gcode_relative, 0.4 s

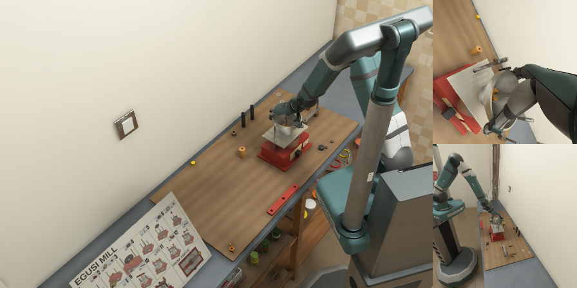R 539 143 191, 20 -29 -94, 73 69 -6, 96, tips 15 -18 120, 22 114 119, 4 105 125. Base. Camera -659 627 1378, 70 -11 -71, -23 -97 -8

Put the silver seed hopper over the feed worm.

G91 G1 X-1.0 Y-0.8 Z-4.2 A-0.1 B0.6 C0.0 S96.0
